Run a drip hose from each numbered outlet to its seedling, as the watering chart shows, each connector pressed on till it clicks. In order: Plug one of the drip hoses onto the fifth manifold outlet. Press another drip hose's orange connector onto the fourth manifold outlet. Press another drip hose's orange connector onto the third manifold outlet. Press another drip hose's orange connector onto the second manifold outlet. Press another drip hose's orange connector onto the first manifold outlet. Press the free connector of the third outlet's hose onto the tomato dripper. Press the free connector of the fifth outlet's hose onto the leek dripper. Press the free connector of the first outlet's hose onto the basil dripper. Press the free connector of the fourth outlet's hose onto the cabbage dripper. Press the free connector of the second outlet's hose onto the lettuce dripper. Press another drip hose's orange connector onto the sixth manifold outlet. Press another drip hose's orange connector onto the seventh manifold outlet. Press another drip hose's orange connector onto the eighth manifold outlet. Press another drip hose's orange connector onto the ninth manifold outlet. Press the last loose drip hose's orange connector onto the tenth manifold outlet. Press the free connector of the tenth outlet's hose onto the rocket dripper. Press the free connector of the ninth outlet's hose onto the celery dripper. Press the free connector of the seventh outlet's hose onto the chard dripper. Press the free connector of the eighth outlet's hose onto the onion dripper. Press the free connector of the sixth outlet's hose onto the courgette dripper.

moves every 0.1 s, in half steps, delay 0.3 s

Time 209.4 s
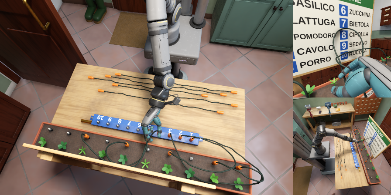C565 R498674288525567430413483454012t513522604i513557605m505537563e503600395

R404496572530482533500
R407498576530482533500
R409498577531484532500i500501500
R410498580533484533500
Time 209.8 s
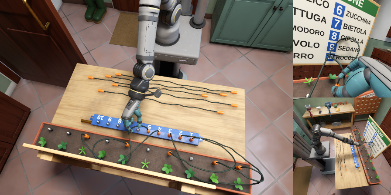C565 R479672298517582446423477441012t513522604i513556605m505537563e503596403

R411498578532482534500
R410498580530482533500
R412502579531482532500
R415506578531482532500
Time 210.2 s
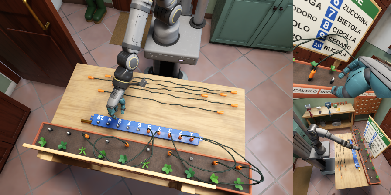C565 R463672311505593463434475429012t513522604i513557605m505537563e503593409

R421514579531482532500
R431528582530482533500
R445542586530482533500
R459560589530482533500
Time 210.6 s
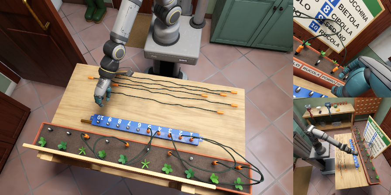C565 R448672325489597480448477418012t513522604i513557605m505537563e501592414

R469572592530482533500
R480586591531484532500
R488594586529484531500
R494600573527486527500e470516476
